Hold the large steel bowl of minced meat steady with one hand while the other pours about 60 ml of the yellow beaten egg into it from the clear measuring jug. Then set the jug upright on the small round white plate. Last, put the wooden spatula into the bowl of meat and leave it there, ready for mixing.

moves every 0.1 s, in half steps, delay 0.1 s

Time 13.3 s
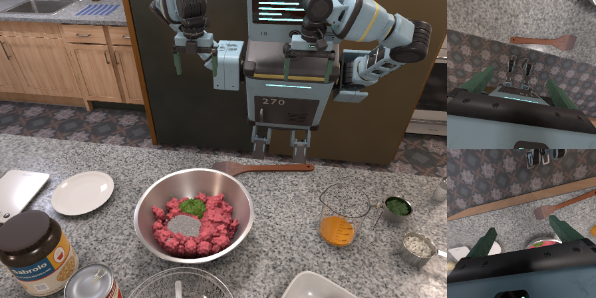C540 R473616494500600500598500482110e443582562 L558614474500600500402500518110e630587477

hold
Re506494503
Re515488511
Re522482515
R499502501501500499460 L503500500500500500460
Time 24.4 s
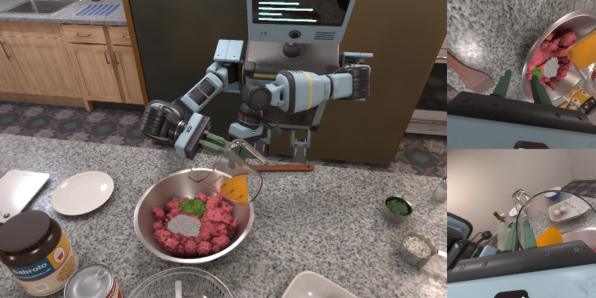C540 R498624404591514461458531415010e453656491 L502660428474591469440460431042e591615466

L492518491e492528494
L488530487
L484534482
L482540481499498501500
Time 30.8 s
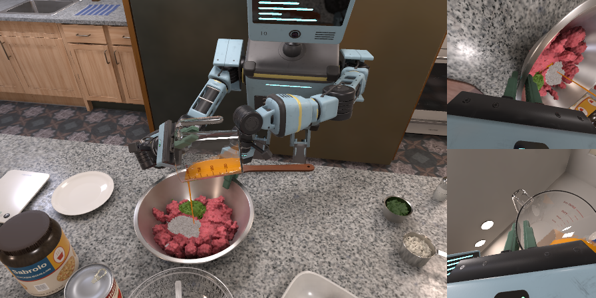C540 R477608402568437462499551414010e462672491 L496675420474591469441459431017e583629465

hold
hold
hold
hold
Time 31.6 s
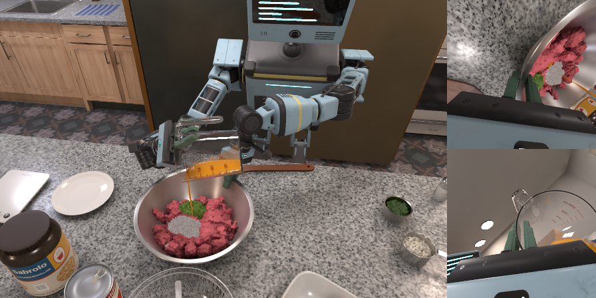C540 R477608402568437462499551414010e462672491 L496675420474591469441459431017e583629465

hold
hold
hold
hold
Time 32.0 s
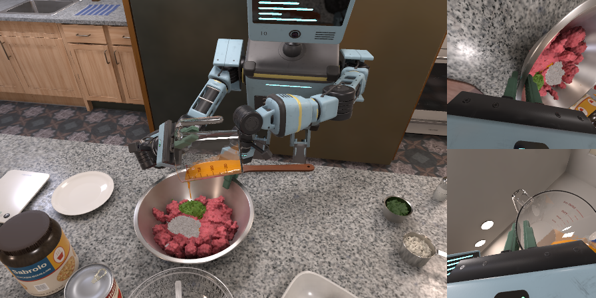C540 R477608402568437462499551414010e462672491 L496675420474591469441459431017e583629465

hold
hold
hold
hold
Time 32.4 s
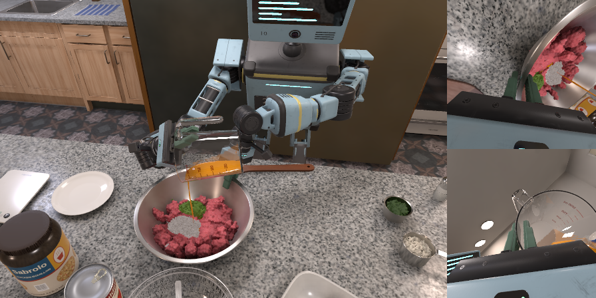C540 R477608402568437462499551414010e462672491 L496675420474591469441459431017e583629465

hold
hold
hold
hold
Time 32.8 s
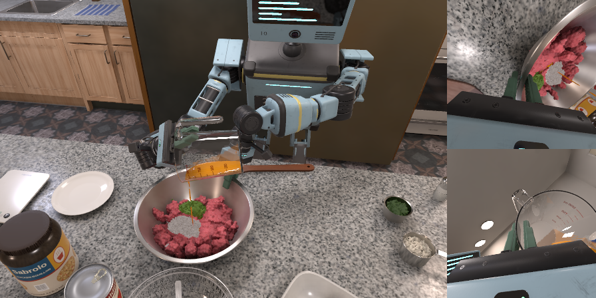C540 R477608402568437462499551414010e462672491 L496675420474591469441459431017e583629465

hold
R506500500500500506500
R514502501501500513500
R521506502500500521500
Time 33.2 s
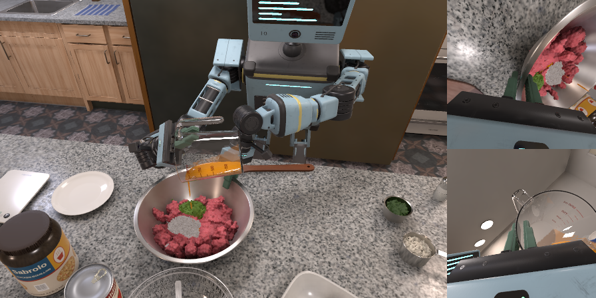C540 R478608402570439462497551414010e461671491 L496675420474591469441459431017e583629465

R528512501500500527500
R533514500499500531500
R533514500498500534500
R533516500500500535500
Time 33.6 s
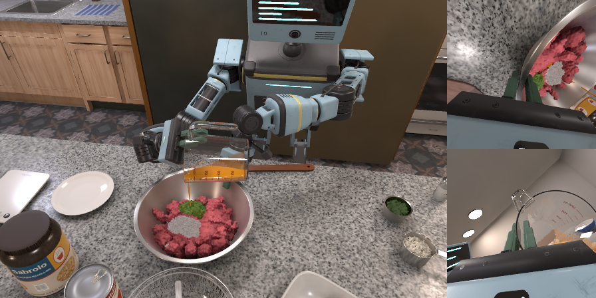C540 R484611402581456461486549414010e458666491 L496675420474591469441459431017e583629465

R530518500500500535500
R527522500500500535500
R525524501500500535500
R524526500500500535500
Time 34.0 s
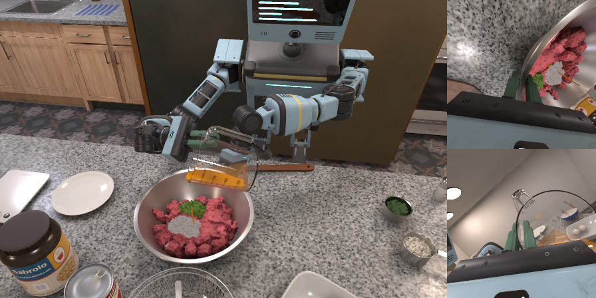C540 R491616402590480461473544415010e455660491 L496675420474591469441459431017e583629465

R523526501500500535500
R521526500498500534500e502480493
R518524499499500531500
R514518501500500524500
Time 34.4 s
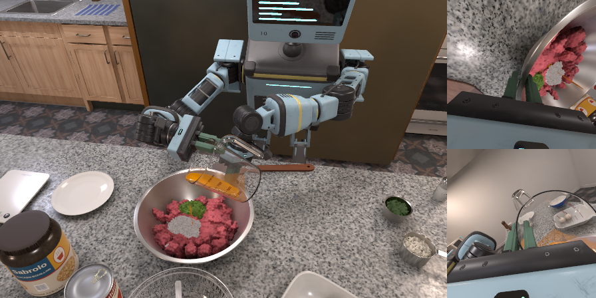C540 R495621402592502461463537415010e455656490 L496675420474591469441459431017e583629465

R508510500501500516500
hold
R503502500499498501500
hold
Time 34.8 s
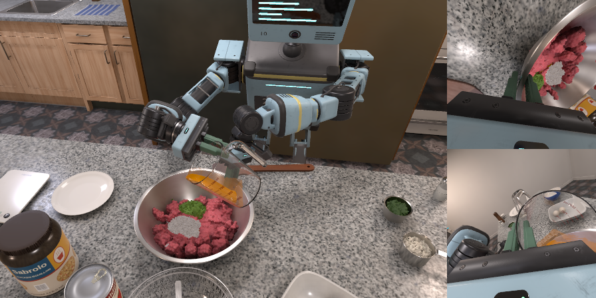C540 R497624402591514461459532415010e455654490 L496675420474591469441459431017e583629465

R500498500500500500500
hold
hold
hold
